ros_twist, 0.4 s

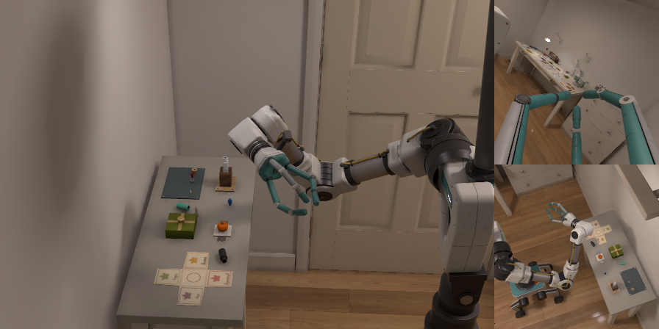R 418 89 337, -51 86 -7, 85 52 5, 24, tips 0 -18 200, 16 9 200, -16 9 200. Base. Camera 502 1375 1301, 3 -83 -56, -100 -4 0

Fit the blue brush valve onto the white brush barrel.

twist: {linear: {x: 0.028, y: -0.077, z: -0.046}, angular: {x: -0.16, y: 0.14, z: -0.13}}
gripper: {position: 0.024}
thumb: {thumb_x: 0.000, thumb_y: 0.000, thumb_z: 0.000}
index: {index_x: 0.000, index_y: 0.000, index_z: 0.000}
middle: {middle_x: 0.000, middle_y: 0.000, middle_z: 0.000}
cmd_vel: {linear: {x: 0.000, y: 0.000}, angular: {z: 0.000}}
